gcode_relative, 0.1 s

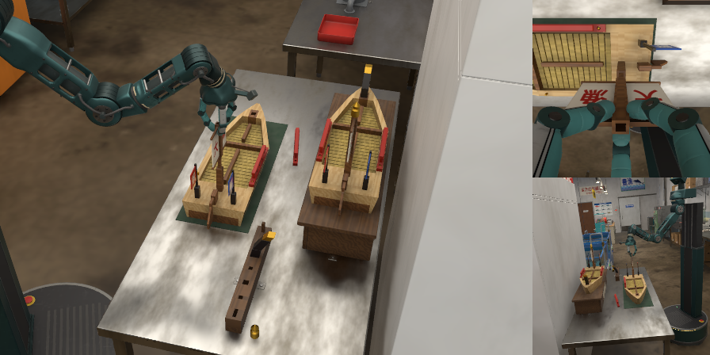R 597 -40 289, -2 1 -100, -83 -56 1, 14, tips 0 -17 152, 13 8 152, -12 7 152. Base. Camera 382 -1450 1294, 19 75 -64, 97 -22 2

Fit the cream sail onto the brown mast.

G91 G1 X-0.4 Y0.1 Z-10.7 A0.0 B0.0 C0.0 S0.0
